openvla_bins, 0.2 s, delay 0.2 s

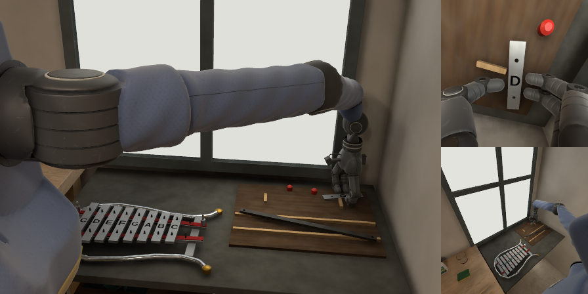R 409 165 1634, -1 90 43, -13 -43 90, 36, tips 0 -30 158, 15 29 160, -15 28 160. Base. Camera 827, 2 -91 -41

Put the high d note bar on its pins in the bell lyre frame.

128 128 128 128 128 128 21 128 131 128 128 124 128 128 124 128 128 128 128
